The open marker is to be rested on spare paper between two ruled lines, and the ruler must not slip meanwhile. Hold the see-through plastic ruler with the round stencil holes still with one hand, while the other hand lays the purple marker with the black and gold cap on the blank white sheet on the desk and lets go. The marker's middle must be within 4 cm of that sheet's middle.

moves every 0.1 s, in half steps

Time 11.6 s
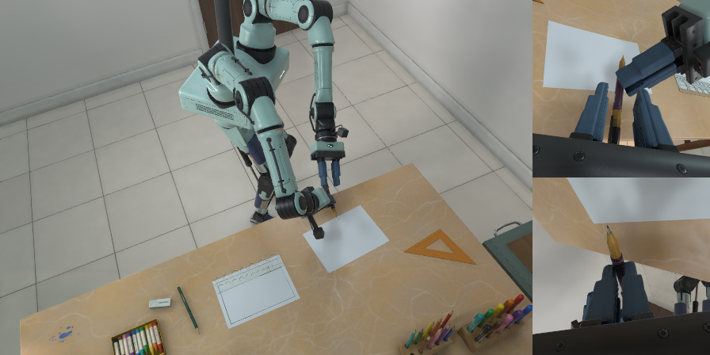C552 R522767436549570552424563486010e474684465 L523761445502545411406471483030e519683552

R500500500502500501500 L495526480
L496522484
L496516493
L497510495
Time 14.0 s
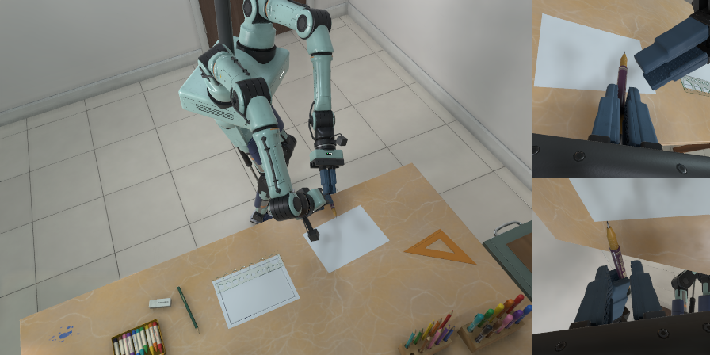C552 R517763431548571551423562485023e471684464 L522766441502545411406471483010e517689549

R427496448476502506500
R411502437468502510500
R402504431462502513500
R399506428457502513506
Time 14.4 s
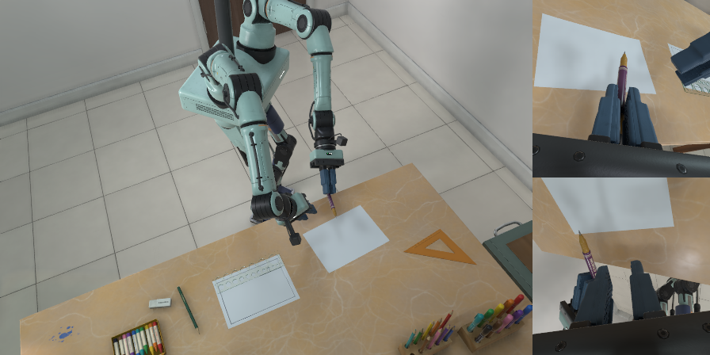C552 R506762423546579541421557478023e467678464 L522766441502545411406471483010e517689549

R398508425455502513500
R396512423457502513500
R396518423457502515500
R398522423457502515500
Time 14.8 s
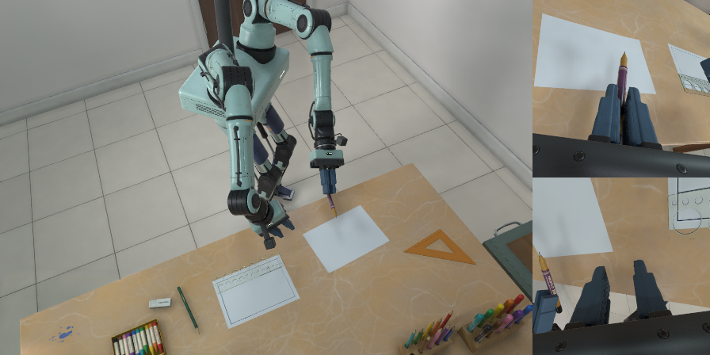C552 R486764409538591515416541464029e462673464 L522766441502545411406471483010e517689549

R398524423455504513500
R396524423455504513500
R396524423455504513500
R400524426457502515500
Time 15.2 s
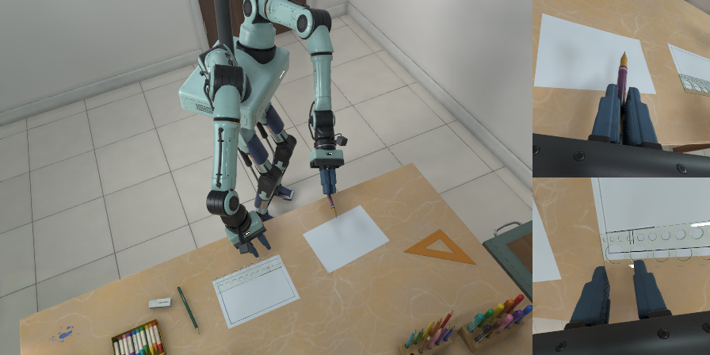C552 R468769395531595490413524458029e457672464 L522766441502545411406471483010e517689549

R406522432457502515500
R420520442459502514500
R438516453464502511500
R457512466473502507500
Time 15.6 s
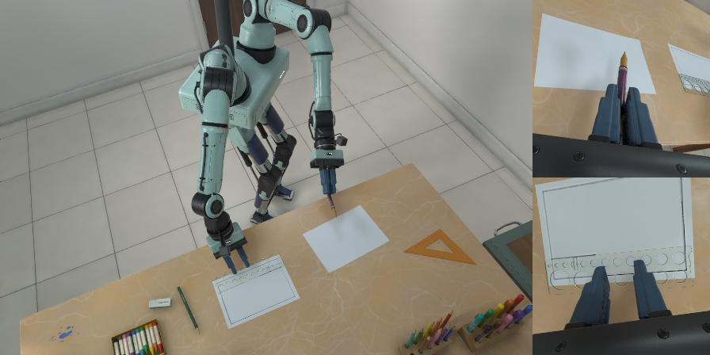C552 R454772385523591467411506455029e451672462 L522766441502545411406471483010e517689549

R474510481482502506500
R488506491
hold
hold
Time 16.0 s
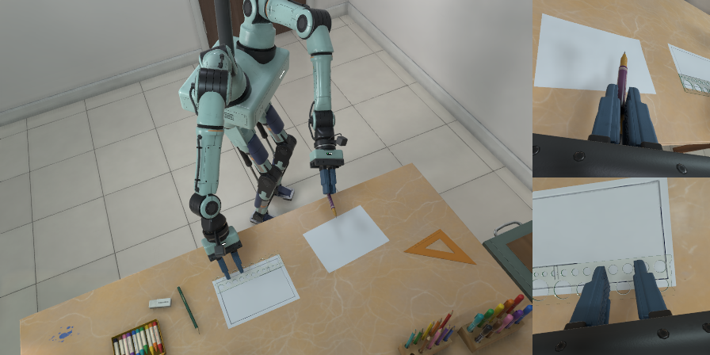C552 R450773382521589460411500455029e449672462 L522766441502545411406471483010e517689549

hold
R501508498
R501514498
R501526498
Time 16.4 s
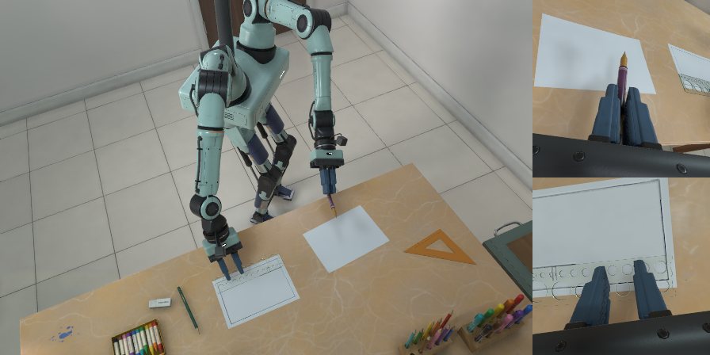C552 R451774382521589460411500455029e449673461 L522766441502545411406471483010e517689549

R501532498
R499532498
R498528499
R500520500
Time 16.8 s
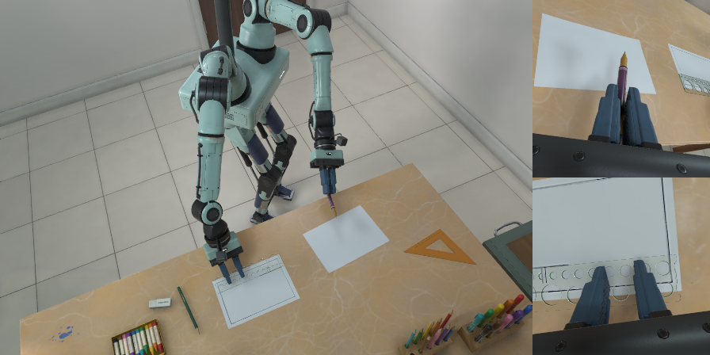C552 R450780382521589460411501455029e448677460 L522766441502545411406471483010e517689549

R500514500
hold
hold
L500500500
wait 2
L504500493499500496500
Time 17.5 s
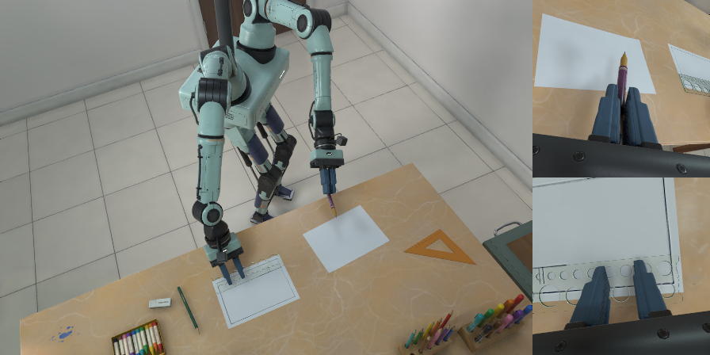C552 R450781382521589459411500455029e448678459 L522766442502545411406471483010e517689549

L507502483500498492500
L513506468502498484500
L518510455506496479500
L523520444507496475500e434542453
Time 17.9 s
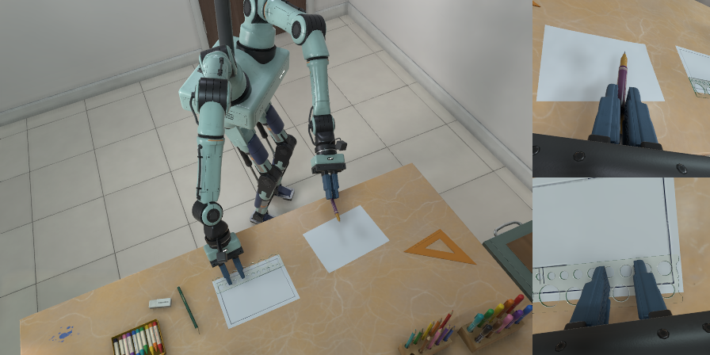C552 R450781382521589459411500455029e448678459 L524767437506546411404478482010e513691546

L524528440505496472500e424560451
L522536442505496472500e427578456
L518542447505496474500e440592468
L514540456503496480500e460596481
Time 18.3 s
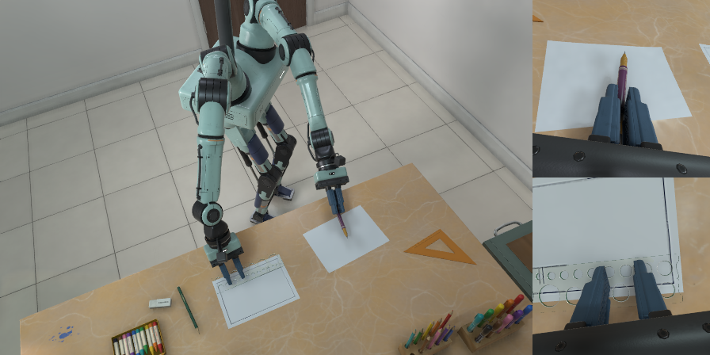C552 R450781382521589459411500455029e448678459 L528773426516548414402496479010e502703539

L511538466502498486500e477594494
L506532479e491578502
L505526489e498562506
L503516495e502540507
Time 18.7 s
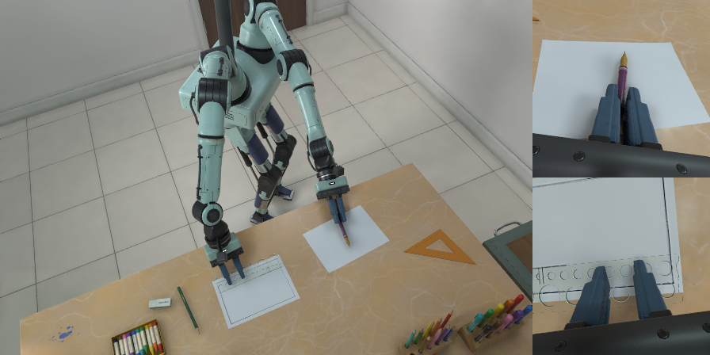C552 R450781382521589459411500455029e448678459 L529778423519547414402500478010e499717538

L503510497e503524505
L502506499e501510502
Le500502500
hold
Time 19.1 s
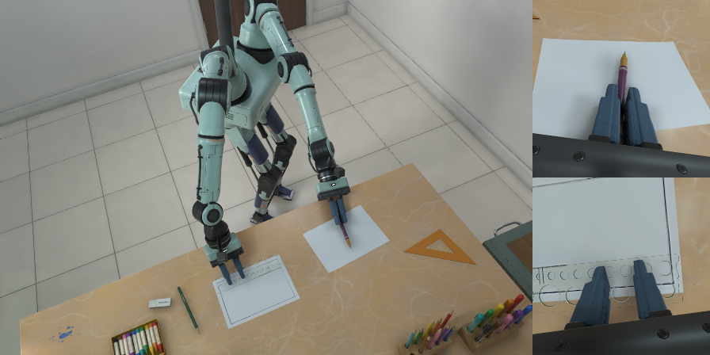C552 R450781382521589459411500455029e448678459 L530779423519547414402500478010e500720539

R499504502
hold
hold
hold
L500502500500500500526
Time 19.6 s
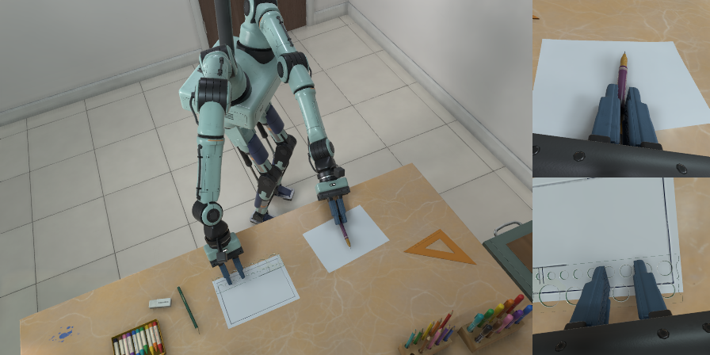C552 R450781382521589459411500455029e448678459 L530779423519547414402500478011e499720538

hold
L500500500
hold
L500494500
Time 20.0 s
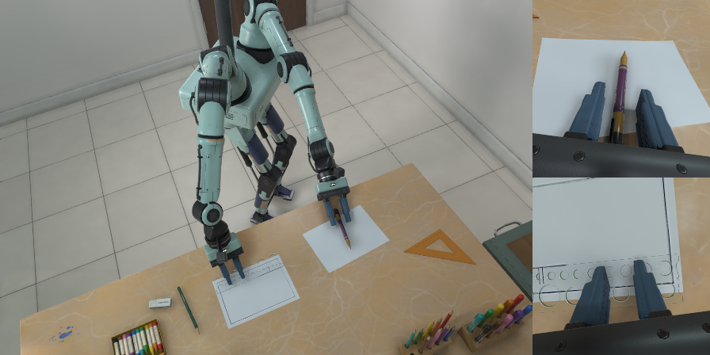C552 R450781382521589459411500455029e448678459 L530779423519547414402500478036e499720538

L501488498
L498476499
L497460503
L494444513
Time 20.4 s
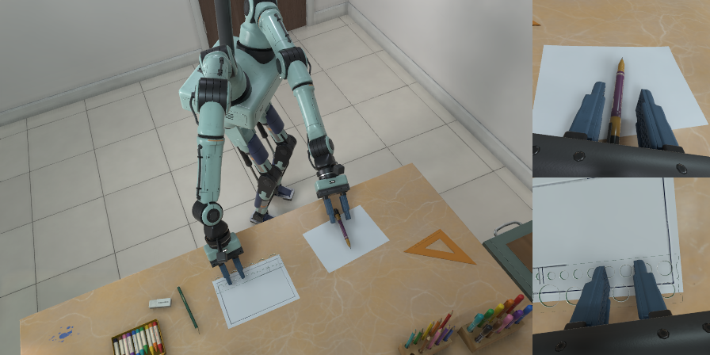C552 R450781382521589459411500455029e448678459 L529775423519547414402500479036e499715538

L496430524
L495424536500500500519
L492420547
R500500500 L490428555502498501530
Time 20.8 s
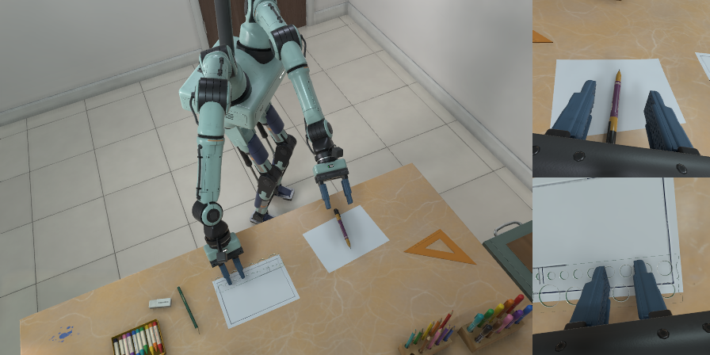C552 R450781382521589459411500455029e448678459 L528762429519547414402500479070e495695537

R500496500 L487436557
R500490500 L488452555502500501519
R500482500 L487466550
R499468504 L489482543
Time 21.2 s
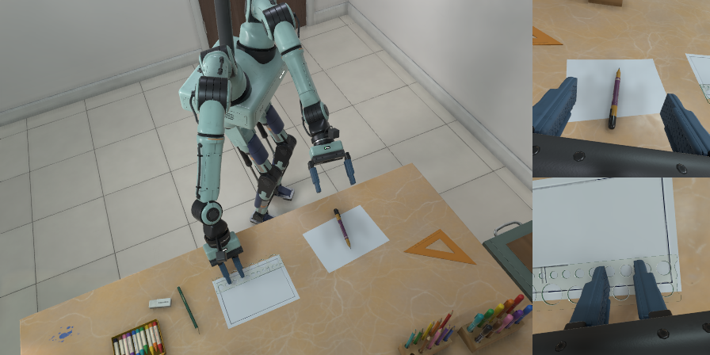C552 R450779382521589460411501455029e448677460 L526754439519547414402500478094e491679541

R497450510 L491492535
R491432518500500500532 L493498525500500500500
R486426529 L495500517
R483432535500500500540 L497502510
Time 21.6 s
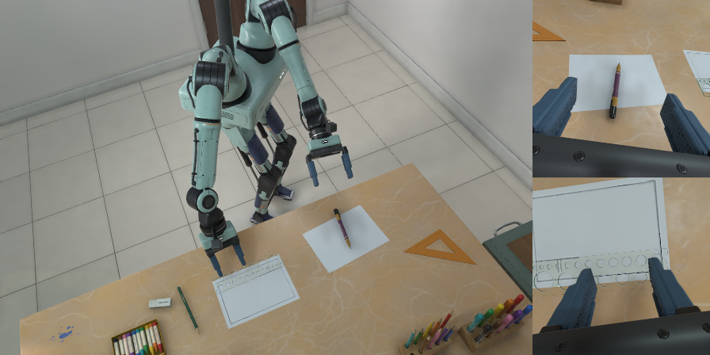C552 R449768385521589459411500455070e448668464 L525753443519547414402500478094e489674542

R486450529500500500535
R491470520
L500500500
hold
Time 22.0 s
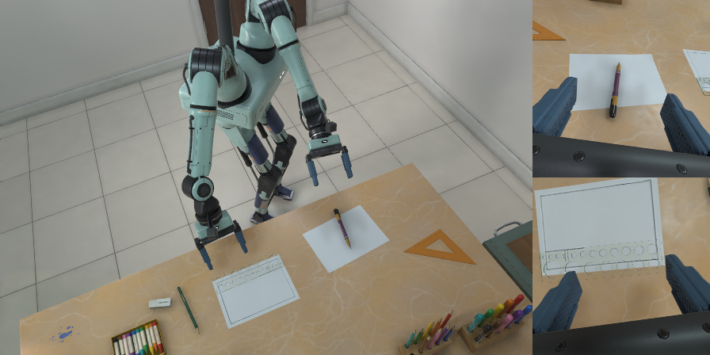C552 R447763388521589459410500455094e446662468 L525753443519547414402500478094e488674542

hold
R500500500
hold
hold
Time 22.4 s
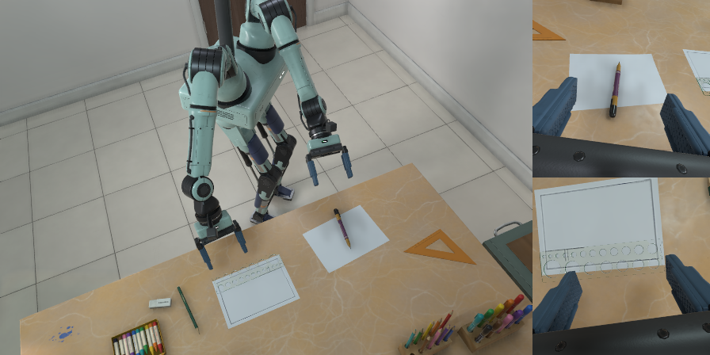C552 R447763388521589459411500455094e447662468 L525753443519547414402500478094e489674542

hold
hold
hold
hold
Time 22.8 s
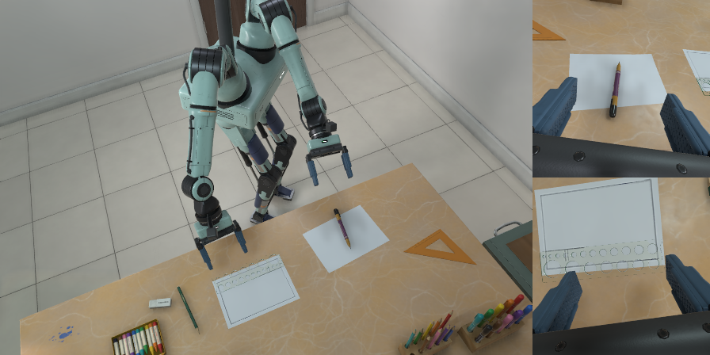C552 R447763388521589459411500455094e447662468 L525753443519547414402500478094e489674542

done
